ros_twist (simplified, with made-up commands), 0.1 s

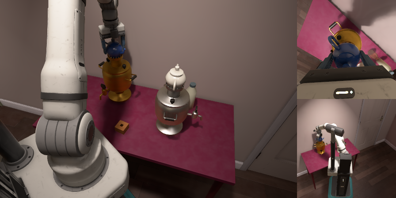R 473 397 307, 0 0 -100, 96 -28 0, 83. Base. Camera 8 -346 785, 50 53 -69, 73 -68 1

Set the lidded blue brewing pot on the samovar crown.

twist: {linear: {x: 0.000, y: 0.000, z: 0.005}, angular: {x: 0.00, y: 0.00, z: 0.00}}
gripper: {position: 0.100}
cmd_vel: {linear: {x: 0.000, y: 0.000}, angular: {z: 0.00}}
